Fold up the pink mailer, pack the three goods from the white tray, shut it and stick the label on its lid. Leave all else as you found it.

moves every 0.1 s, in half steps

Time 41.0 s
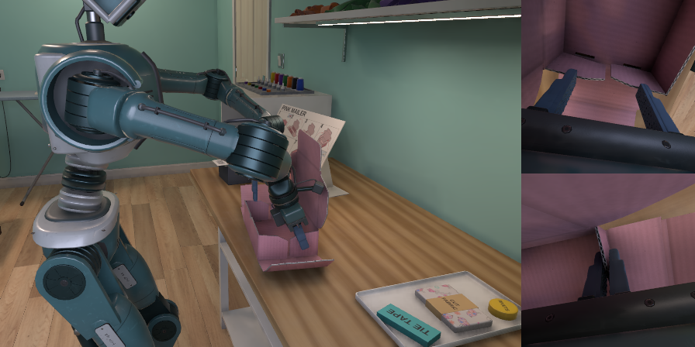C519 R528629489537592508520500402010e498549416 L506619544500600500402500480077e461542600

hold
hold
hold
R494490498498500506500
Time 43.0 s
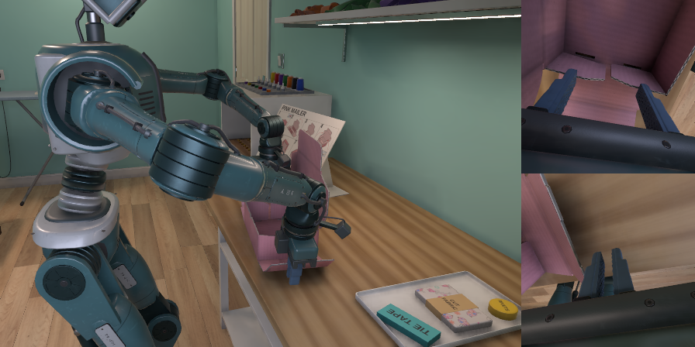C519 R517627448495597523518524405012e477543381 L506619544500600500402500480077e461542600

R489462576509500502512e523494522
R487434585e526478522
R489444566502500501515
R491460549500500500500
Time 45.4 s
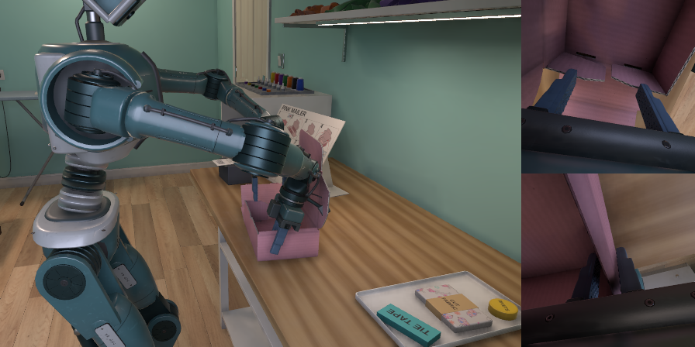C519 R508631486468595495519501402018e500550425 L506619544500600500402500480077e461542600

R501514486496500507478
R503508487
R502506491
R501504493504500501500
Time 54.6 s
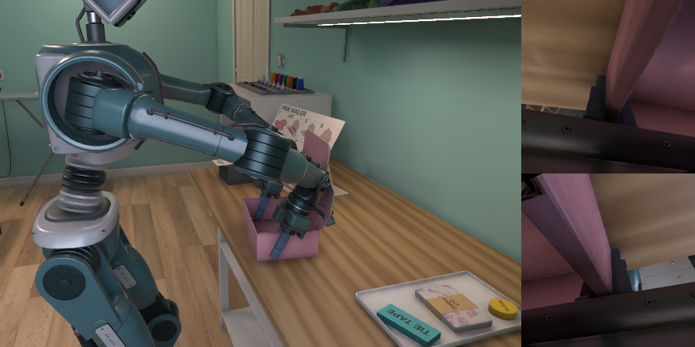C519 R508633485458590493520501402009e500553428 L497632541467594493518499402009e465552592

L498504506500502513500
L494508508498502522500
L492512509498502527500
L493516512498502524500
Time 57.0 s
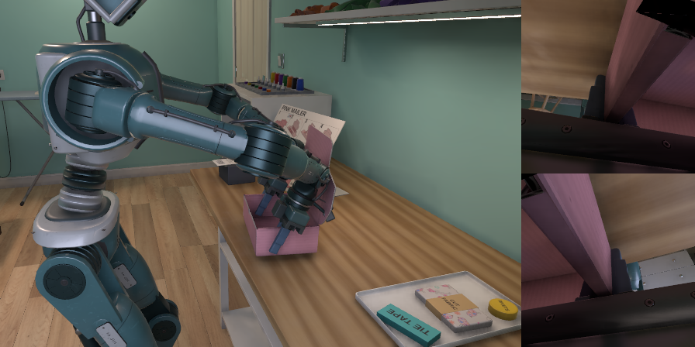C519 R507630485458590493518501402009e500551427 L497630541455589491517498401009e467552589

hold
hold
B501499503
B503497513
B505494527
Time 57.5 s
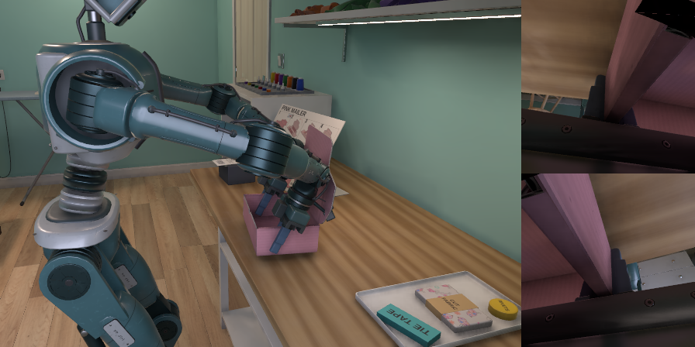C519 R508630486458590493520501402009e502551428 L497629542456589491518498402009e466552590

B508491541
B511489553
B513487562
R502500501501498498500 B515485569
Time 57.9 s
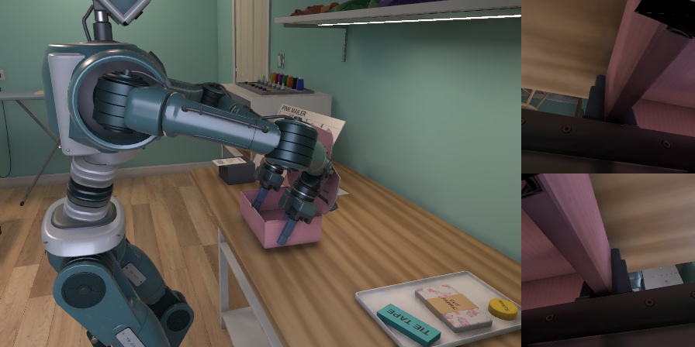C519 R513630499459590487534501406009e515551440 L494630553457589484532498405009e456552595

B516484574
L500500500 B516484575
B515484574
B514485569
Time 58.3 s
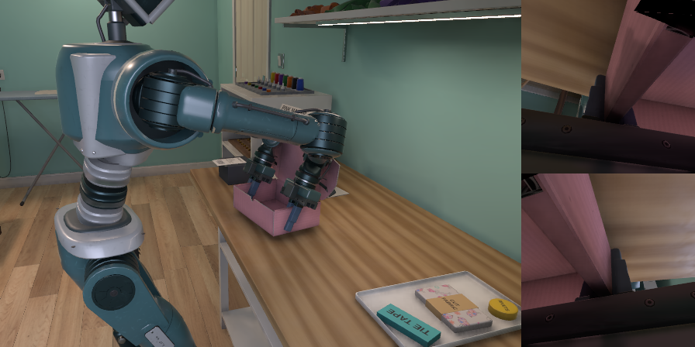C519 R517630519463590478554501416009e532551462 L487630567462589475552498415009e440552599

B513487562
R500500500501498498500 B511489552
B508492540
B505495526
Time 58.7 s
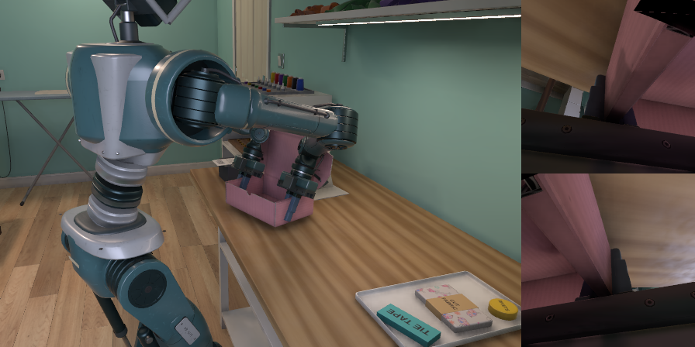C519 R517630533467590472567501426009e541551480 L479630576467589469565498424009e428552600

B502498512
L498500499499502502500
hold
hold
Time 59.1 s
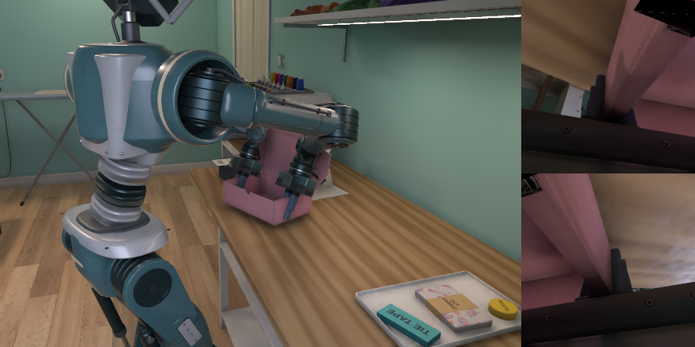C519 R517630535468590471568501427009e542551482 L478630577467589468567498426009e427552601

hold
R500506500 L500506500
R500512500 L500514500
R500518500 L500518500
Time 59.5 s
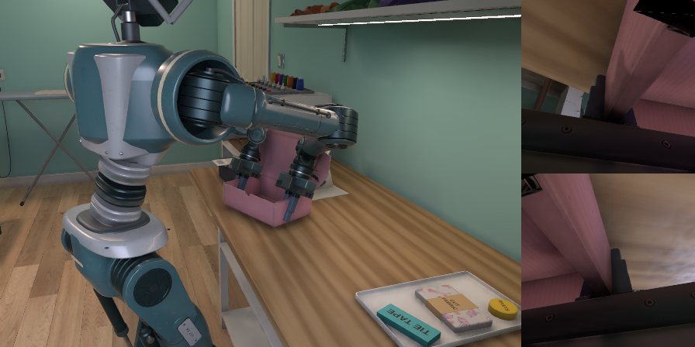C519 R517632535468590471568501427009e542552482 L478631577467589468567498426009e427553600

R500516500500500500517 L500516500500500500517
R500510500
hold
hold
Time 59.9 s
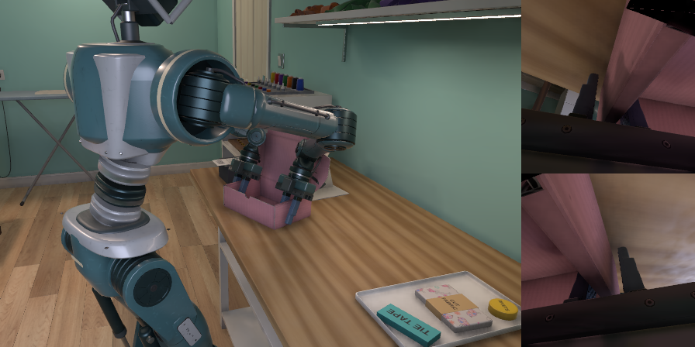C519 R517633535468590472568501427026e541553483 L478633576468589469567498426026e427554600

R502498501 L499500502500500500500
R503472503505500494500 L500472503507500495500
R506438502511500486503 L502438507513500487500
R509400502517500480500 L503402513519498480500
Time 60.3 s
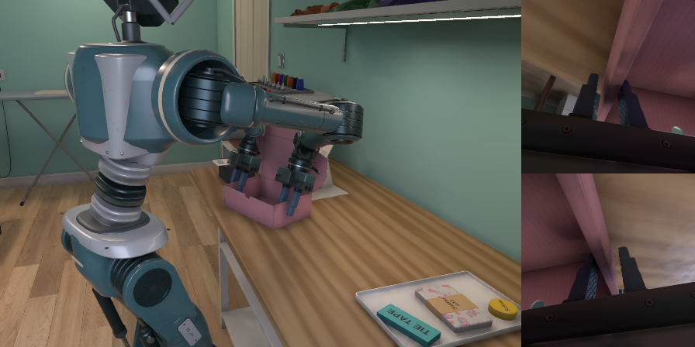C519 R518624535475594477568501427029e544549480 L478624578474593475567499426026e424550603

R515384494519498477510e528420453 L498384519523498475497e446420534
R538404464521490481500e530428423 L478384533520498470500e414420535
R559438425519480487508e527450392 L452398549514498467492
R573476399512474492500 L431420562507498469500
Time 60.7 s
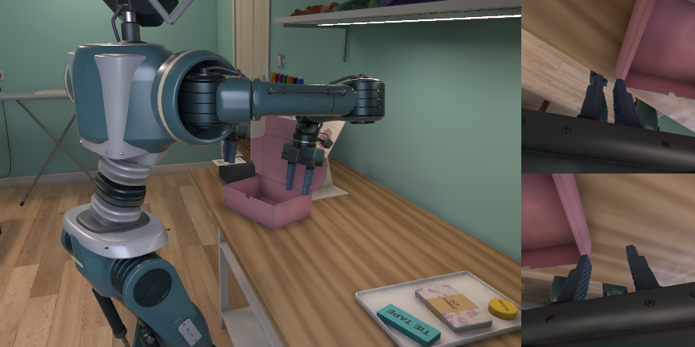C519 R527606525489599490575502434045e550534463 L472601586497599488567493426015e405534610

R576500392509470495508 L421438564500498474495
R577510387507470498500 L430456556498498480500
R577510387507470498508 L447468542498500483500
R577512387507470498500e473498379 L472482524
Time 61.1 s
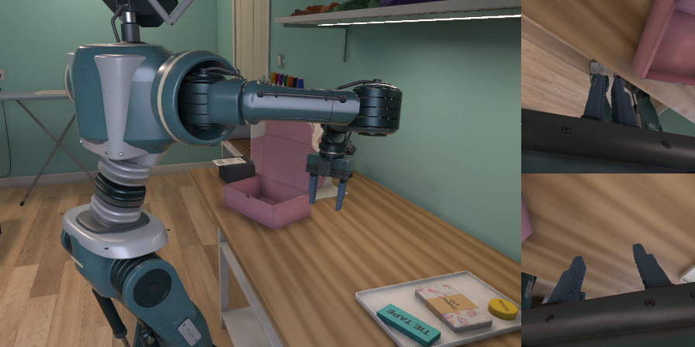C519 R541607504493600494586503450061e549534435 L459592596511599487566483427010e378532610

R577512387507468498508e463496387
R579510389507468498500
R579510389507470498508
R576510389507470498500
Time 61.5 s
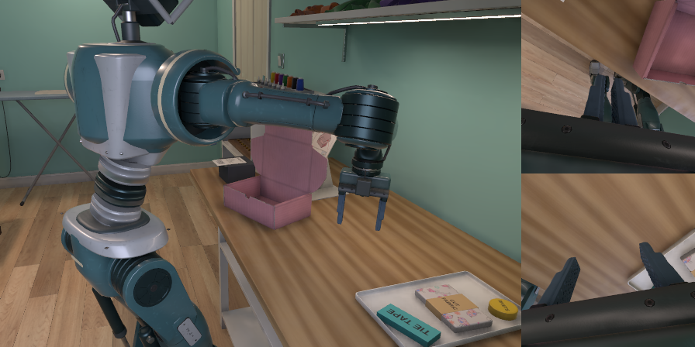C519 R560610477496600499596504473077e539534412 L458591597512598487566483427010e377531610

R576510389508468499509
R577510390508468499500
R577510390508468496508
R577510390508468496500
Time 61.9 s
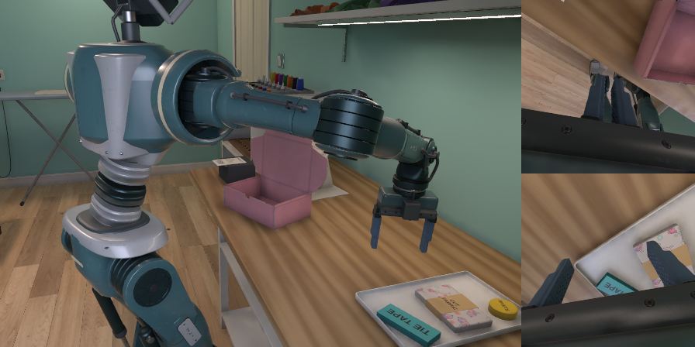C519 R576612453497600504600503497094e530534400 L458592597511599487566483427010e377531610

R576510389508468496508
R576510392507470498500
R572508396507470498504
R560506415505474497500
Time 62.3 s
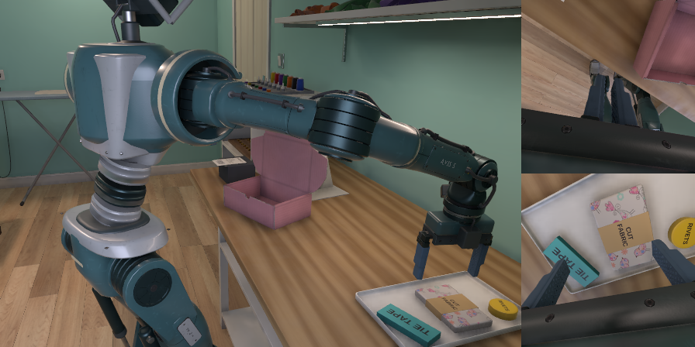C519 R592614430497600509598502518106e528534398 L458592597511599487566483427010e377532610

R545506436505482497500
R525504466503490497500
hold
hold
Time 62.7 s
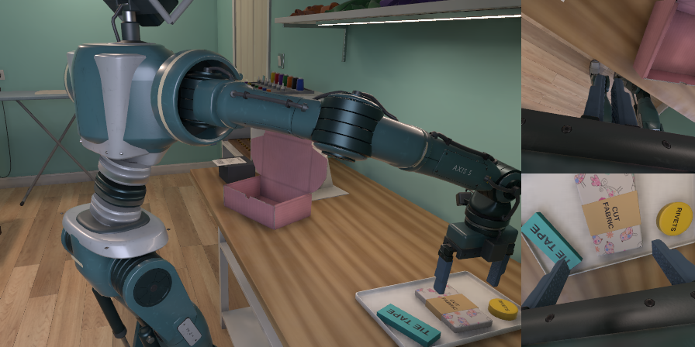C519 R596615424498599510597500524106e530535399 L458592597511599487566483427010e377531610

hold
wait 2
L498500499
hold
hold
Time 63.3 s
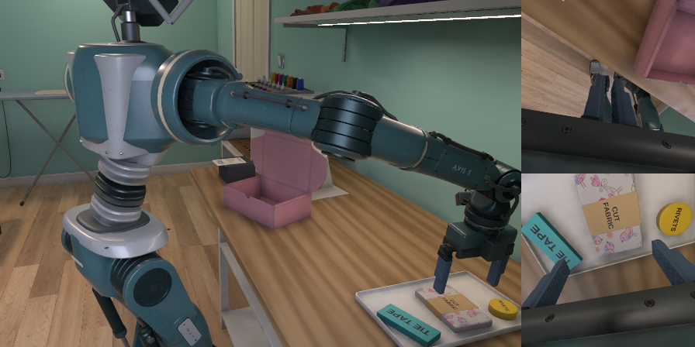C519 R596615424498599510597500524106e530535399 L458592597511599487566483427010e377532610

hold
R503520521500498500500
R507542539500496500500
R509562552499494502500
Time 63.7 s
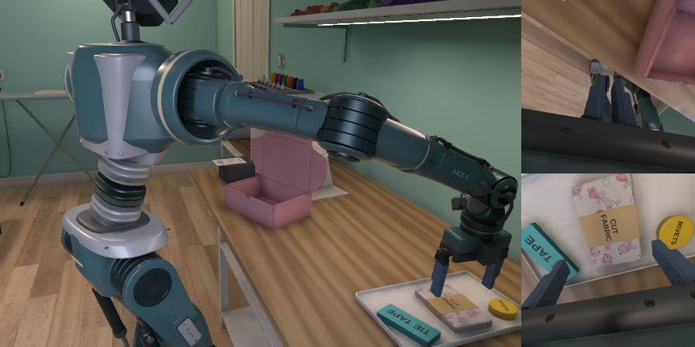C519 R597620429498599510597500526106e532536402 L458592597511599487566483427010e377532610

R508572550500494500500
R505570532
R500556510
R500532500500500500500
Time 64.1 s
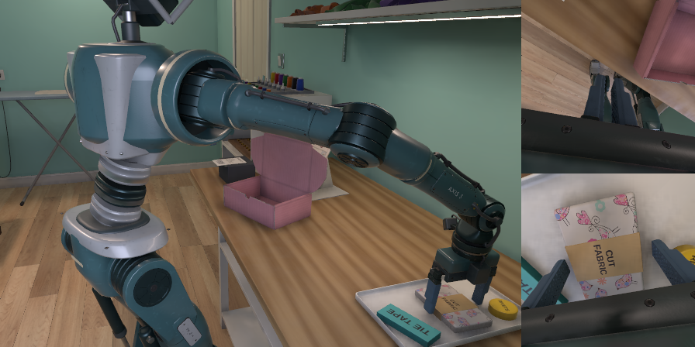C519 R598633435497599510596500528106e538540410 L458592597511599487566483427010e377532610

hold
R500500500
R500498500500500500497
hold
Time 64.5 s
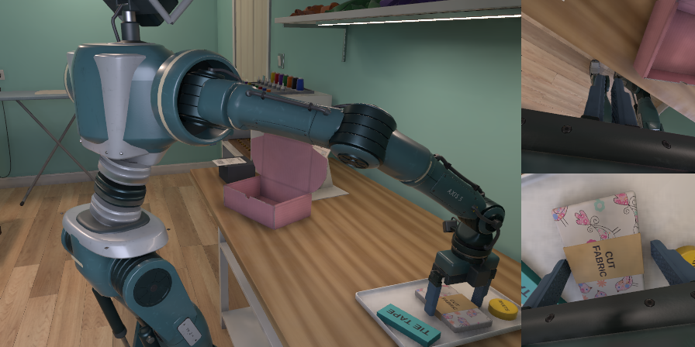C519 R598634435497599510596500528103e538541411 L458592597511599487566483427010e377532610

R500500500500500500497
hold
R500500500500500500497
hold
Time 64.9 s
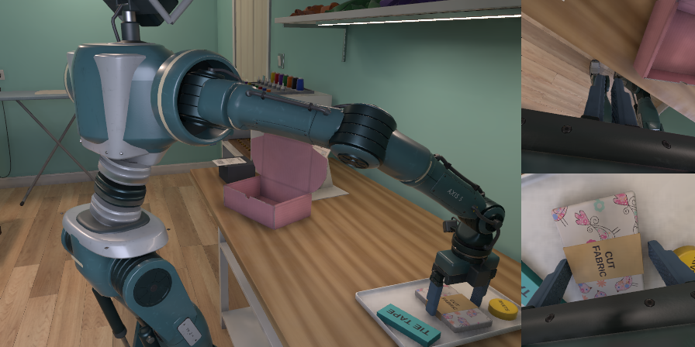C519 R598634435497599510596500528097e538541411 L458592597511599487566483427010e377532610

R500500500500500500497
hold
R500500500500500500497
hold
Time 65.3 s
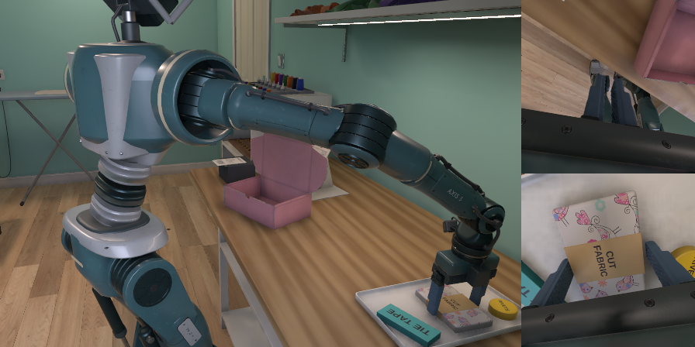C519 R598634435497599510596500528091e538541411 L458592597511599487566483427010e377532610

R500500500500500500497
hold
R500500500500500500497
hold
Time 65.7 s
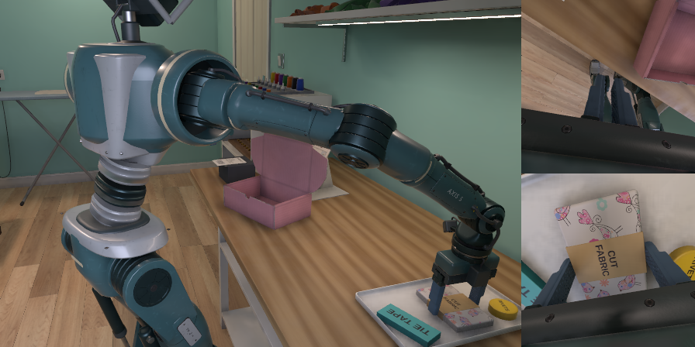C519 R598634435497599510596500528085e538541411 L458592597511599487566483427010e377532610

R500500500500500500497
hold
R500500500500500500497
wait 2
R494468498
R488434498
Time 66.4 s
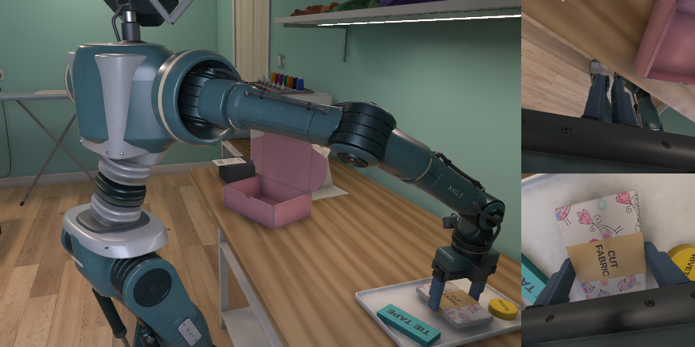C519 R597630435497599510596500528085e538540410 L458592597511599487566483427010e377532610

R479402503500502500500
R468388517500506500500
R452398543500512500500
R436422572499518502500
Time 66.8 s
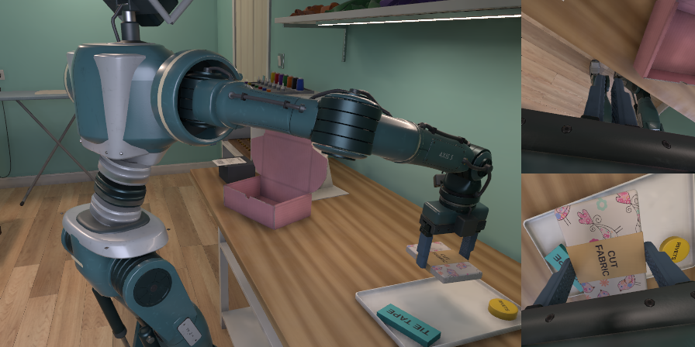C519 R589609441498599510598499522085e529534398 L458591597511599487566483427010e377532610

R427456595499524502500
R424486605500528500500
R423500610502528501500
R423502613502528501500
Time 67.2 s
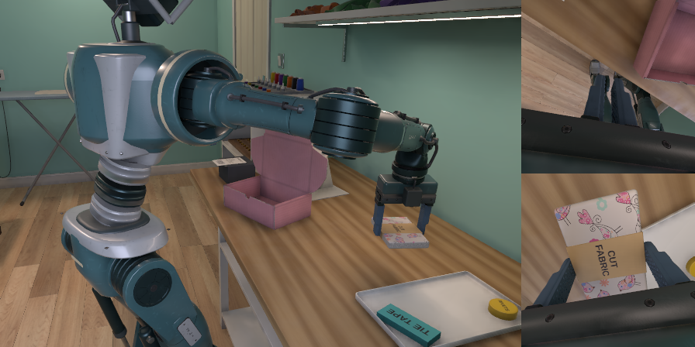C519 R575605460500599510600499505085e529534398 L458592597511599487566483427010e377532610

R423502613500528500500
R424502611500528500500
R425502610499528502500
R424502611502528501500e551500576
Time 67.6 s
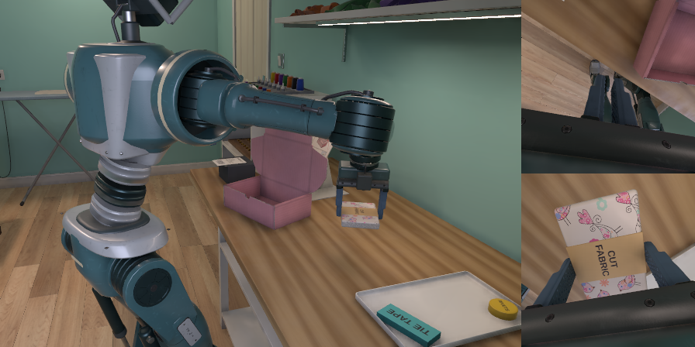C519 R557605487502600509598500482085e537536408 L458591597511599487566483427010e377531610

R424502611502528501500e550496588
R425500610500528500500e547502601
R422504607500528500500e541508614
R423504610500528500500
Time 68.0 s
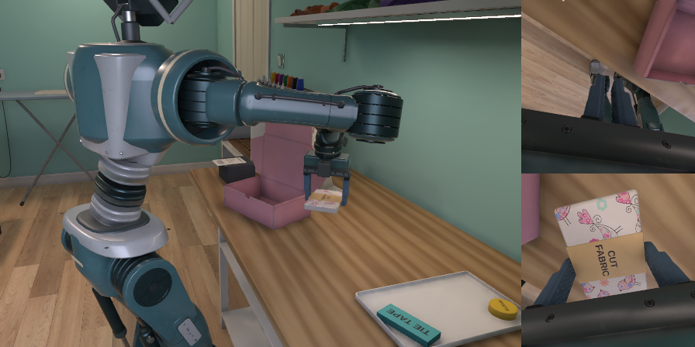C519 R540606511504599509593499463085e547536430 L458592597511599487566483427010e377531610

R424504611500526500500
R424504611500526500500
R424504611503524500500e497510635
R424506608503524500500
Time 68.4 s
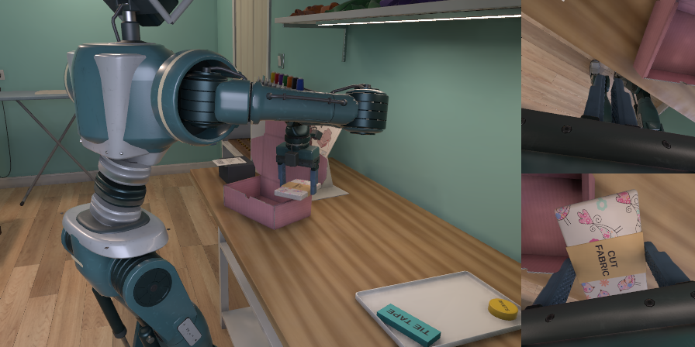C519 R524607535506599508585500447085e550539459 L458591597511599487566483427010e377531610

R424506608500524500500
R423506610500524500500
R423504610503524500500e449514621
R428504604503522500500e441508612
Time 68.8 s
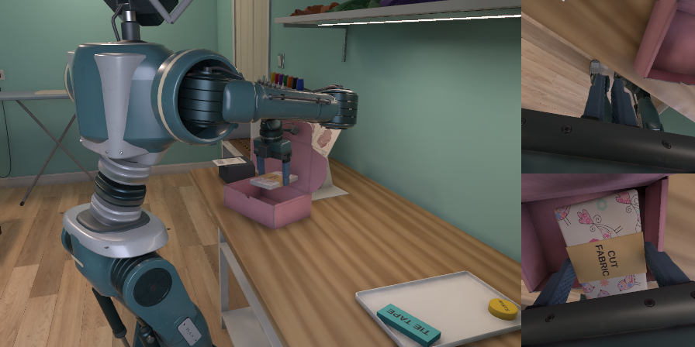C519 R508608558507599507573500432085e542542486 L458592597511599487566483427010e377531610

R440502585500518500500e443506591
R456502562500512500500e455508561 L500500500
R476502532502506501500e476506529
R494500511503502500500e495500506
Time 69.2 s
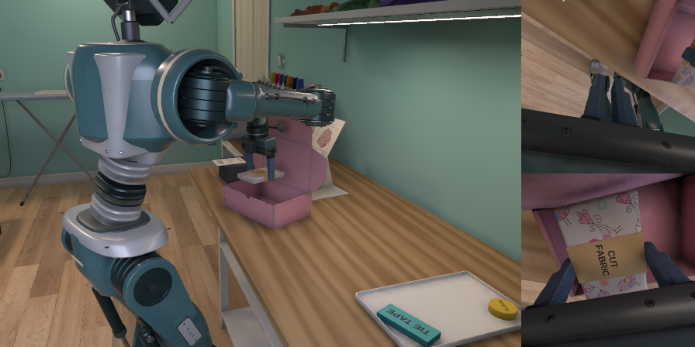C519 R500609569507600506568500426085e532544501 L458592597511599487566483427010e377531610

hold
hold
R497522503
R496546505
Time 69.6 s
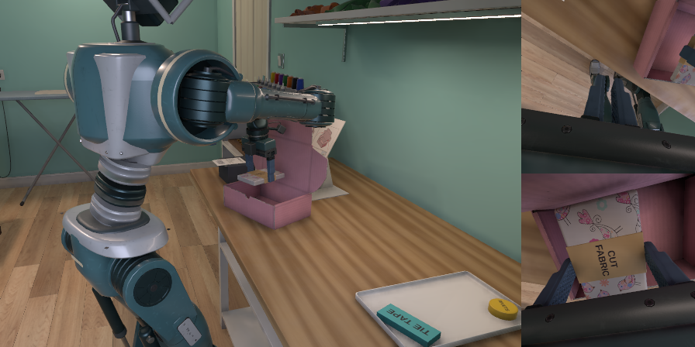C519 R500612570508599507568500427085e532544501 L458592597511599487566483427010e377531610

R497570503
R502582504
R502578504
R503564503e485530506
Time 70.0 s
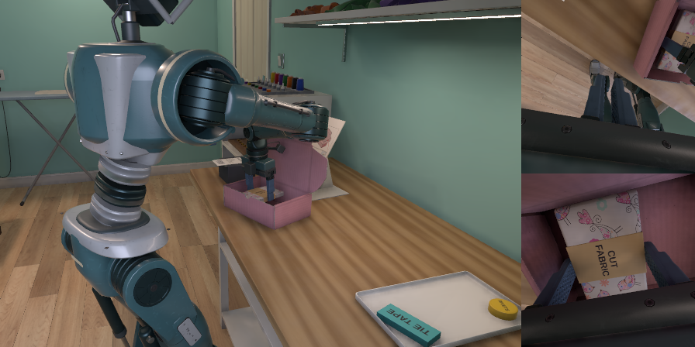C519 R500628571508599507568500427085e528553502 L458592597511599487566483427010e377531610

R502548501e489518504
R500532500
R500516500
hold
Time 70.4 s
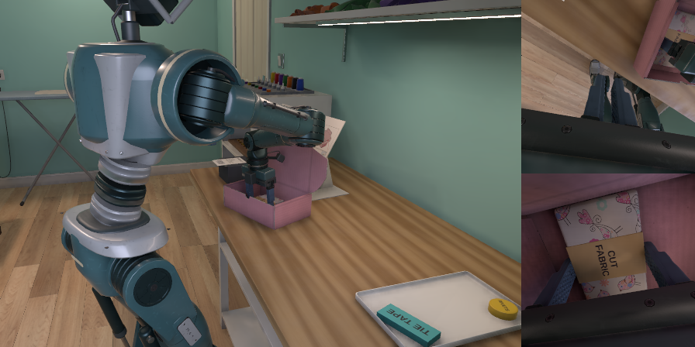C519 R500634571508599507568500427085e527557503 L458592597511599487566483427010e377531610

R500500500
hold
R498500499500500500515
hold
hold
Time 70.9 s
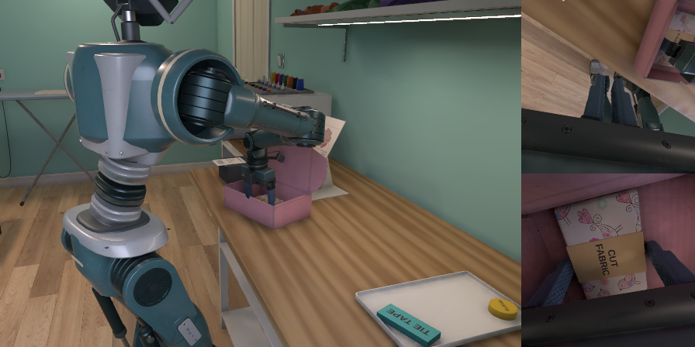C519 R500634571508599507568500427099e527557502 L458592597511599487566483427010e377531610

hold
R500494500
R498466499
R497432497
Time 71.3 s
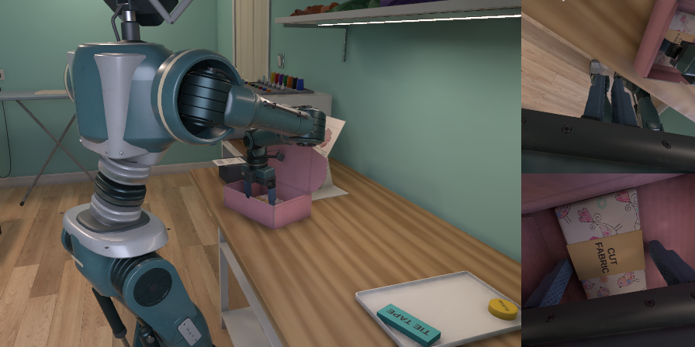C519 R500631570508599507568500427100e527555502 L458592597511599487566483427010e377531610

R498398496
R502380488499498502494e528432492
R520394457499492502500e545438462
R541424422500484500488e560452427
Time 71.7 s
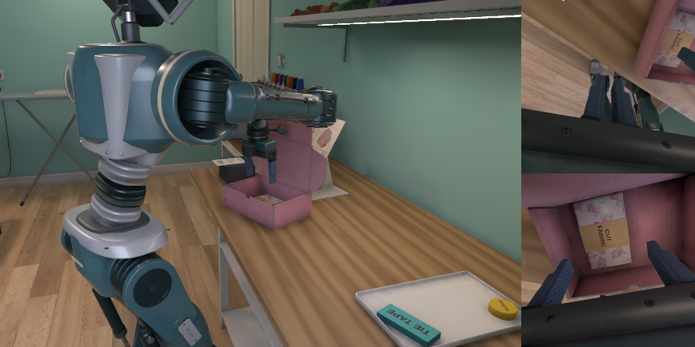C519 R501609566507599508570500428094e534543498 L458592597511598487566483427010e377532610

R558462395500476500500
R563492383497472500492
R565506377497472500500
R563508376499472502493
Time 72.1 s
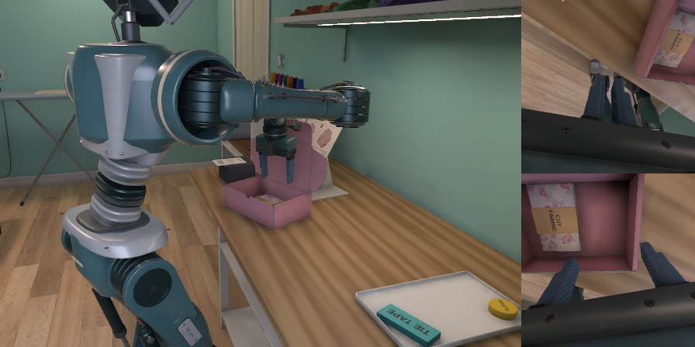C519 R514604543506599509582500443079e547539474 L458592597511598487566483427010e377532610

R565508374499472502500e526490353
R565508374499470502495e510486350
R563508376500470500500e492490349
R562508377498470499497e478488350
